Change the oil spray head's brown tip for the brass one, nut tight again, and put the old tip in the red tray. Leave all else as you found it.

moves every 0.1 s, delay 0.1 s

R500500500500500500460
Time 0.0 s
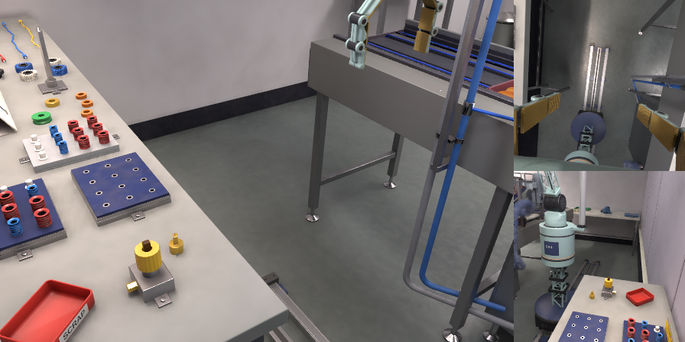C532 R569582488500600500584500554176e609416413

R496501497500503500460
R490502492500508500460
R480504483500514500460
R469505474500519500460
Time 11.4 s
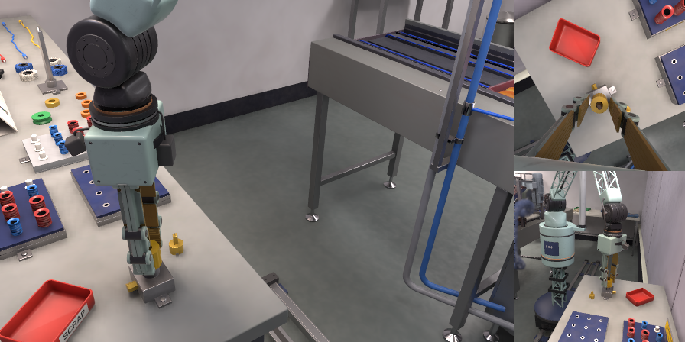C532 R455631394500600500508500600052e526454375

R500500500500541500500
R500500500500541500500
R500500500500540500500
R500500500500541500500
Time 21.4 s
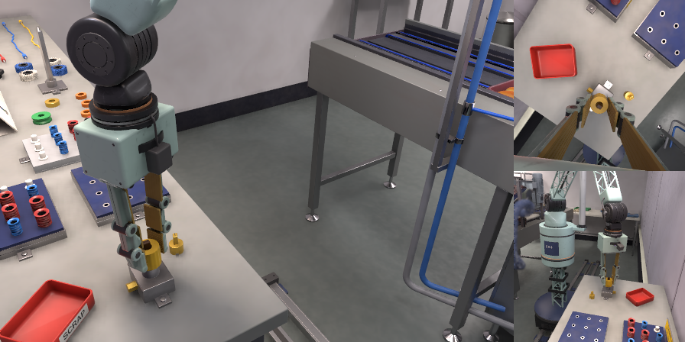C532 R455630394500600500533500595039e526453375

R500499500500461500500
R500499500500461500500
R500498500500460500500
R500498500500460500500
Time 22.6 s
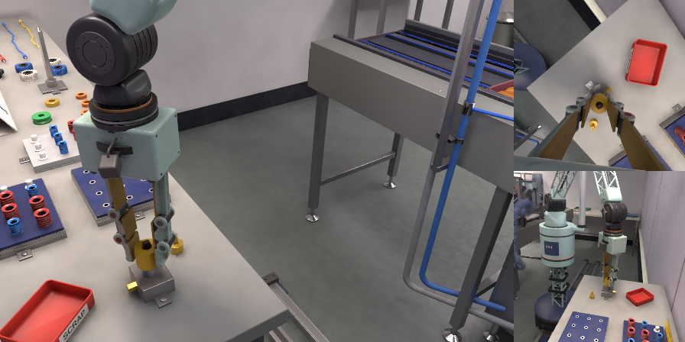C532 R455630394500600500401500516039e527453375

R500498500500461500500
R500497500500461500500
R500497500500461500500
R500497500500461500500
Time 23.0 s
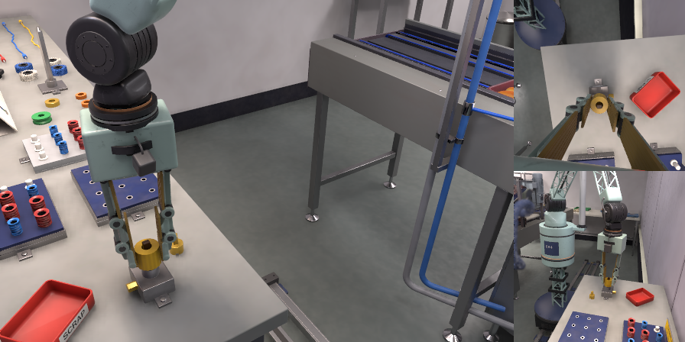C532 R455630394500600500413500451039e527453375

R500497500500468500500
R500497500500483500500
hold
hold
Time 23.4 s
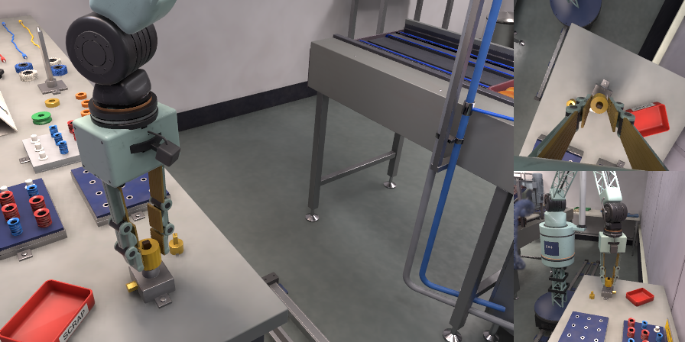C532 R455630394500600500437500423039e526453375

R500497500500503500512
R500497500500507500500
R500498500500520500500
R501501500500534500500
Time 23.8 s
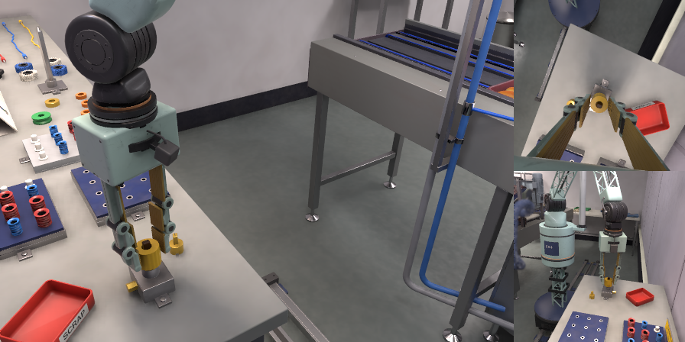C532 R455629394500600500430500428051e527453375

R501502500500540500500
R501501500500541500500
R500501500500541500500
R499501500500541500500
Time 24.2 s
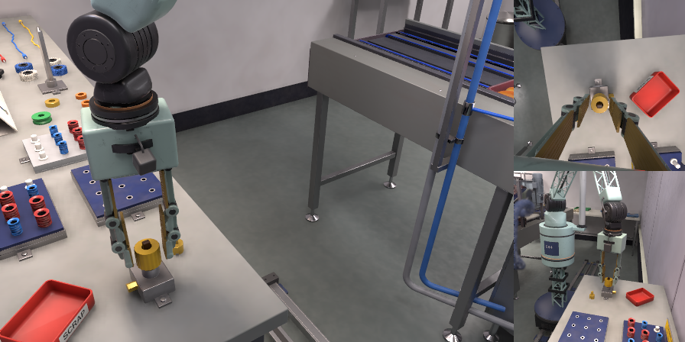C532 R455630394500600500404500473051e527453375

R500500500500540500500
R500500500500540500500
R500501500500540500500
R500501500500541500500
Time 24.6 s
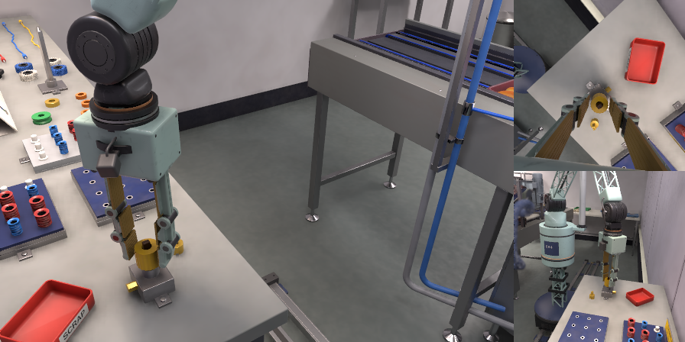C532 R455630394500600500406500534051e527453375

R500501500500541499500
R500500500500540500500
R500500500500540500500
R500500500500541500500
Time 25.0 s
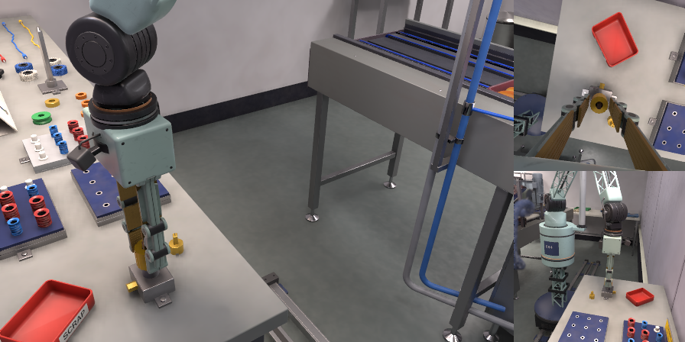C532 R455630394500600500450500587051e526453375

R500500500500541500500
R500500500500540500500
R500499500500540500500
R500500500500540500500
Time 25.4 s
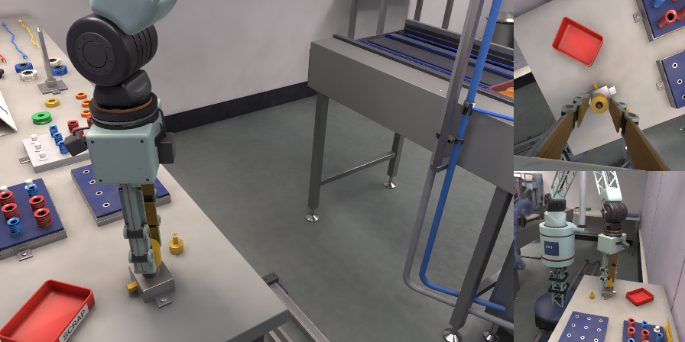C532 R455630394500600500511500599051e527453375

R500500500500541500500
R500500500500541500500
R500500500500540500500
R500500500500540500500
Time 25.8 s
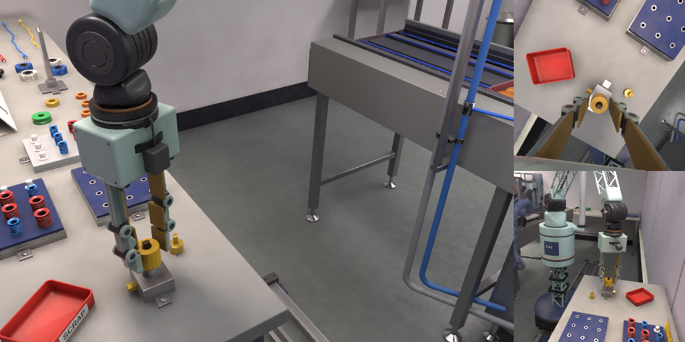C532 R455630394500600500561500579051e526453375

R500500500500541500500
R500500500500541500500
R500500500500541500500
R500500500500541500500
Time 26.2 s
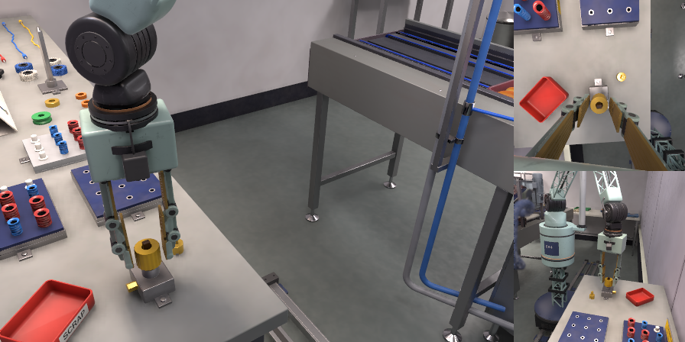C532 R455630394500600500598500521051e526453375

R500500500500540500500
R500500500500540500500
R500500500500541500500
R500500500500534500460
